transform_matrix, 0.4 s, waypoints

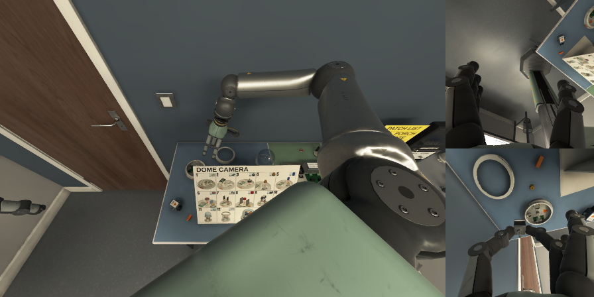R 557 -255 199, 18 16 -97, -69 73 -1, 15, tips 0 -17 144, 23 81 144, 0 15 146, -23 81 144. L 381 300 467, 0 0 -100, 0 -100 0, 126, tips 0 76 145, 23 -74 147, 0 -74 147, -23 -74 147. Base. Camera 119 -39 759, 53 -32 -78, -52 -86 0
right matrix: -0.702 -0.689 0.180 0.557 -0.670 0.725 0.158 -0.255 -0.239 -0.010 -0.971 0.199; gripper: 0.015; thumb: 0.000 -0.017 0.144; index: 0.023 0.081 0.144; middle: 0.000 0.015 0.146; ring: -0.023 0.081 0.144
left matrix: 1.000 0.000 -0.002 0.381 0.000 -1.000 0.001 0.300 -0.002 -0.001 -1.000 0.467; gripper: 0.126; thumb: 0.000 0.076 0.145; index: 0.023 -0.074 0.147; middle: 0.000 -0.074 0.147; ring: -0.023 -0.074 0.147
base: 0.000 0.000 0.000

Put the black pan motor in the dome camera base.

right matrix: -0.519 -0.845 0.132 0.560 -0.822 0.535 0.194 -0.168 -0.235 -0.008 -0.972 0.155; gripper: 0.000; thumb: 0.000 -0.005 0.140; index: 0.023 0.080 0.144; middle: 0.000 -0.002 0.138; ring: -0.023 0.080 0.144
left matrix: 1.000 0.000 -0.003 0.381 0.000 -1.000 0.001 0.301 -0.003 -0.001 -1.000 0.467
